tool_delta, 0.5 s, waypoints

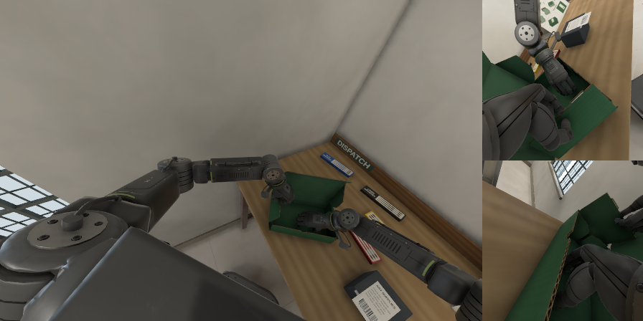R 284 716 233, 2 99 11, -95 -1 32, 50, tips 13 8 105, 18 71 105, 3 71 105, -10 71 102, -23 73 92. L 157 607 297, -17 98 5, -95 -17 25, 0, tips 15 -26 91, 17 -38 90, 5 -38 53, -8 -35 47, -18 -35 43. Base. Head 24 49. Camera 731, 0 76 65, 100 0 0

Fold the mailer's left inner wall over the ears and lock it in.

R502500508498500500495t503505500i500499500m500500500r500500500l500500500 L501521505514501501500i500500500m500500500r499499499l500500500
